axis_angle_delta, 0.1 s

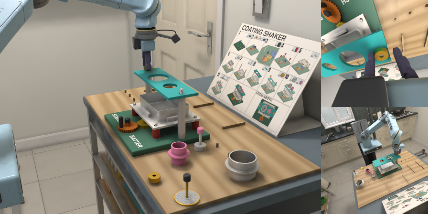R 616 175 1043, 1 -1 -100, 18 98 -1, 39. Camera 200 -891 1367, 36 85 -38, 92 -40 -2

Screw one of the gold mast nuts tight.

position: 0.9 0.1 -0.1; rotation: 0.00 0.00 1.00 28.5
